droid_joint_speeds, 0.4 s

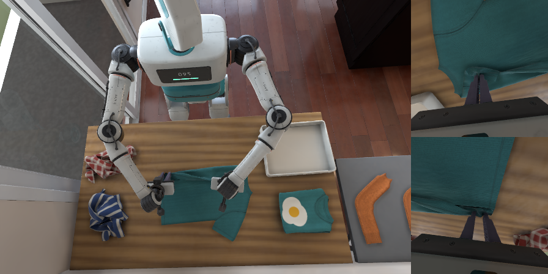R joints 86 12 -108 46 -64 99 -149, 479 -146 822, -50 0 -86, 1 -100 -1, 22. L joints 90 21 -103 65 -77 88 -145, 520 148 840, -20 2 -98, -14 -99 0, 4. Torso joints 331. Base. Camera 635 118 1899, -30 -6 -95, 3 100 -7

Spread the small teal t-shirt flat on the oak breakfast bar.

[0.04, 0.19, 0.01, 0.44, 0.00, -0.11, 0.22, 0.83, 0.00, 0.00, 0.00, 0.00, 0.00, 0.00, 0.00, 0.96, 0.000, 0.000, 0.000, 0.000]
